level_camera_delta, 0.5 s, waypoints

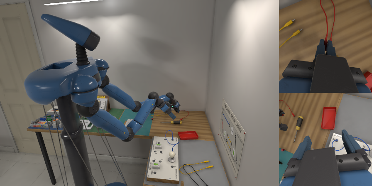R 204 652 1189, 59 78 21, 30 3 -95, 89. L 324 792 1509, 41 84 36, 69 -3 -72, 10. Base. Camera 888, -2 36 93, 100 6 0

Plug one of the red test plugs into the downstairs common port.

R500510500498493502500 L475309443509550462490 B500500500
